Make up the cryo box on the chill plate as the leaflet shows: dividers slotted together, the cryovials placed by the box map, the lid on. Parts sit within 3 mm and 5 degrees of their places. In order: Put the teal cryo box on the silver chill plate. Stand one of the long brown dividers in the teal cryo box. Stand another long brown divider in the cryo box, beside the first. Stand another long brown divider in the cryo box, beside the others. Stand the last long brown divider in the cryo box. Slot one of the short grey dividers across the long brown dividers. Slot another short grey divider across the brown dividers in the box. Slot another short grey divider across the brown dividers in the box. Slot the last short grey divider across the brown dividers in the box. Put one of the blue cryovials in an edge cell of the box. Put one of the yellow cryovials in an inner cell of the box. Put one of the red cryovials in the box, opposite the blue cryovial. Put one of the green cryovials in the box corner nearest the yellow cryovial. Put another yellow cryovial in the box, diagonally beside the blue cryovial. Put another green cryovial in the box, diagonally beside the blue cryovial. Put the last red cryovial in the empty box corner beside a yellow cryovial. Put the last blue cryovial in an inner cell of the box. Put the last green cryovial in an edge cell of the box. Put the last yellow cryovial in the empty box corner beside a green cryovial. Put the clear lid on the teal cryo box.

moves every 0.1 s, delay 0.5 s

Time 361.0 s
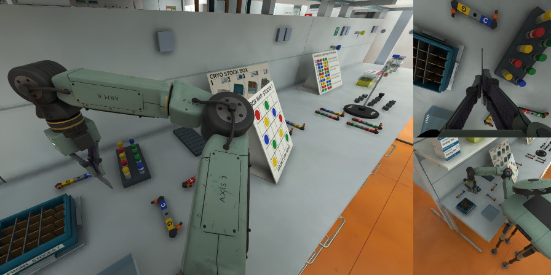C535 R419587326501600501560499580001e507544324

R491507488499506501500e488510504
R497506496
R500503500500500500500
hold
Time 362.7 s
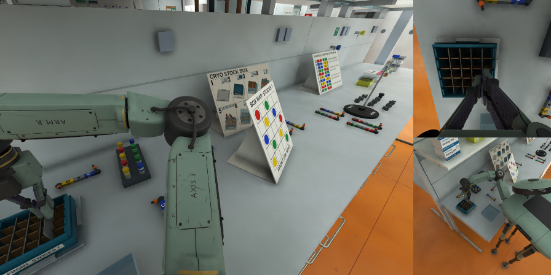C535 R404592305500600500581500559001e490547327

R500506499
R500505499499500500500
R500505499
R501506500
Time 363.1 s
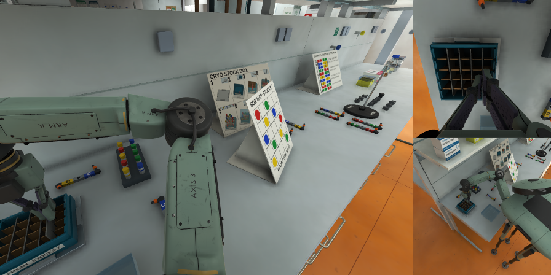C535 R404595305500600501581500559001e490548327

R501506500
R500505499
R500503499
hold
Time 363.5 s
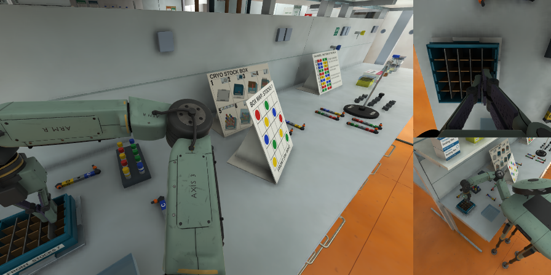C535 R404597305500600500581500559001e490549328

hold
R501499500500500500510
R501499500500500500507
hold
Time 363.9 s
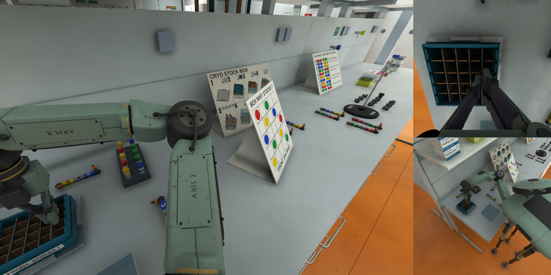C535 R404599305500600500581500559001e490550328

R500497500500500500519
R501486502
R504473505500501500500
R514469515500502500500
R524473527500502500500
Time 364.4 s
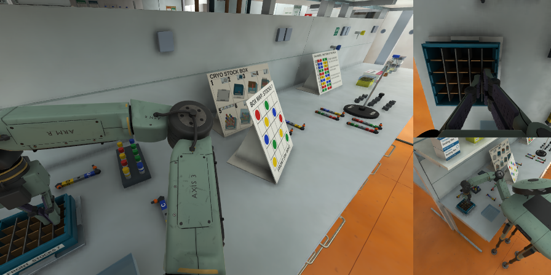C535 R404599305500600500581500559013e490550328

R531482536500502500500
R533492538500502500500
R534498539500502499500e532511501
R534499539500502499500
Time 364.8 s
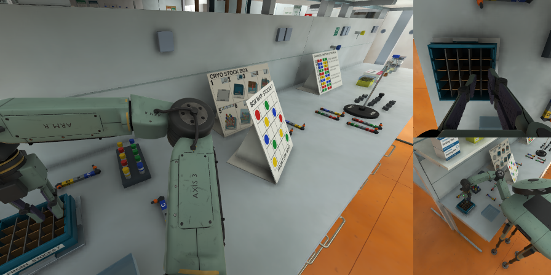C535 R405591307500600500582500558028e493547327

R535500540500503500500
R534501538500503500500
R534501538
R533502538501502499500e523501493
